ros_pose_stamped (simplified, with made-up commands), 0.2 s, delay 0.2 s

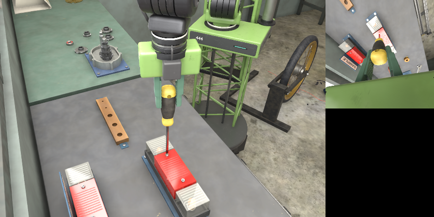R 985 170 1185, 0 0 -100, -58 82 0, 30. Base. Camera 1406 380 1566, -68 -36 -64, -47 88 0
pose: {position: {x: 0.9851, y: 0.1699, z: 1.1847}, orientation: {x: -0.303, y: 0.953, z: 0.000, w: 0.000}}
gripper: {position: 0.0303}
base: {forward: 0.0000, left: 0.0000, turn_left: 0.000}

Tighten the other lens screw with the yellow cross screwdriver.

pose: {position: {x: 0.9828, y: 0.1710, z: 1.1838}, orientation: {x: -0.591, y: 0.807, z: 0.000, w: 0.000}}
gripper: {position: 0.0212}
